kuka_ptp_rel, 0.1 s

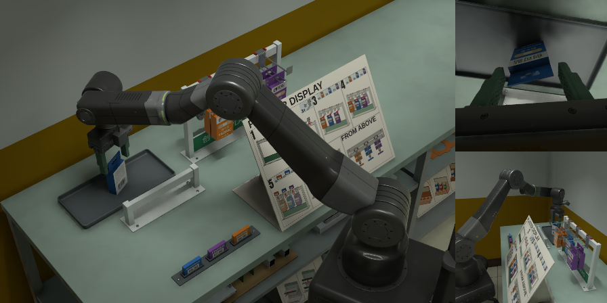R joints -13 57 44 0 78 -161, 737 88 100, 0 0 -100, -11 -99 0, 70. Torso joints 413. Base. Camera -204 1121 1363, 37 -64 -67, -87 -49 -2

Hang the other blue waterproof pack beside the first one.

; hold
